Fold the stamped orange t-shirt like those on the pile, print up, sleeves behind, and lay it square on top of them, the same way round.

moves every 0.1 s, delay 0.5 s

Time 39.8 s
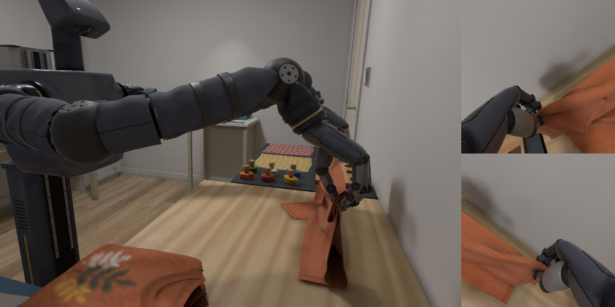C514 R545548368500600500595500470000t516545621i520560625m504558624r488554622l472556609e445519358 L573548457501600500405501530000t517455622i522439626m504441626r487446622l472445610e493524516

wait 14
Li498521492
hold
hold
Lt502474486r501501500
hold
R499502501 L498502500
R497505501e496500495 L497505501
R495507501 L496507502l500501500
R495507501 L495508502
R493508502 L493508502
R492507502 L492508503
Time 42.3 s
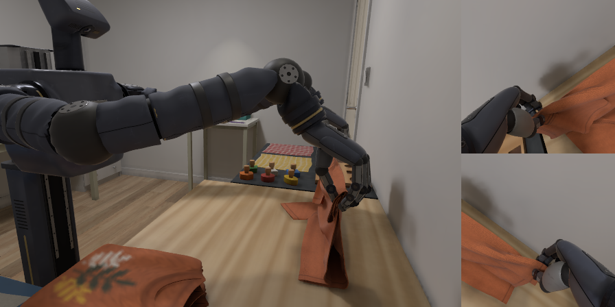C514 R545548368500600500595500470000t516545621i520560625m504558624r488554622l472556609e445519358 L573548456501600500405501530000t518455622i523439626m504441626r488446622l472445610e493525516

R491506502 L491507503500500501500
R490507502 L490506503
R489507503501500500500 L489506503
R488506503 L488507503
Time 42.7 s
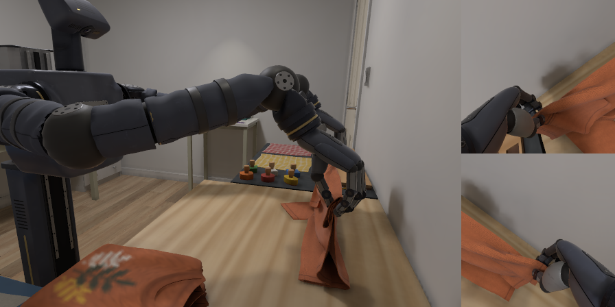C514 R543552369500600500595500470000t516545621i520560625m504558624r488554622l472556609e443521355 L571552457501600500405501530000t518455622i523439626m504441626r488446622l472446610e492528519

R489506504 L489507503
R490508503 L490507503
R490508503 L490508503
R491508502 L491508503
